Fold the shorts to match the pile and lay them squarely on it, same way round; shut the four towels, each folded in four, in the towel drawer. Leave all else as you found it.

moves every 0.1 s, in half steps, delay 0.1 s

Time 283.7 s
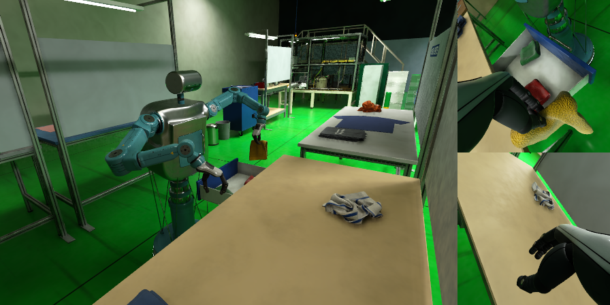C520 R480635487500600500599500489047t515516624i521578625m504578625e385599487 L546640667519595526554468577004t514471625i521452625m504453625e506560716

L469546547510500493500
L473558532512500492500
L477566517516500491500
L478570499516500491500
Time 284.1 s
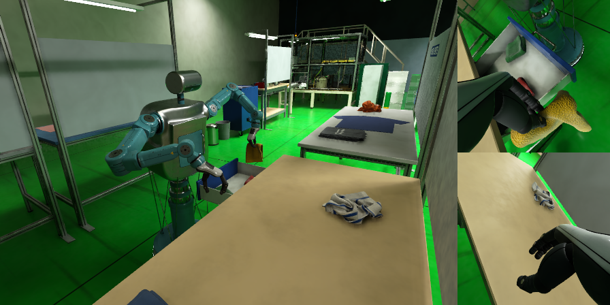C520 R480635488500600500599500489047t515516624i521578625m504578625e385599487 L540650677524591533552460575004t514471625i521452625m504453624e503555717

L475568485515500489500
L469554466511500491500
L462538451508500494500
L460532446506500495500
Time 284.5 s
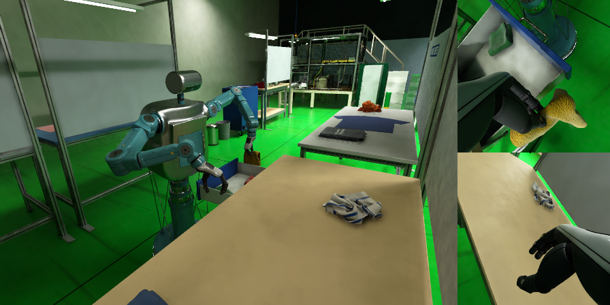C520 R480635488499600500599501489047t515516624i521578625m504578625e385599487 L535664674529586542549449570003t514471625i521452625m504453624e509563715

L460534446506500495500
L461536448505500496500
L461540450503500497500
L461542450503500497500
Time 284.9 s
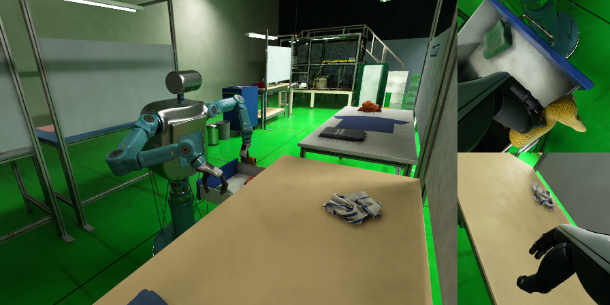C520 R480635487499600500599500489047t515516624i521578625m504578625e385599487 L526671663532583545548444568003t514471625i521453625m504453624e513579714

L462544451505500497500
L465542452505500497500
L466540454
L467538456503500497500
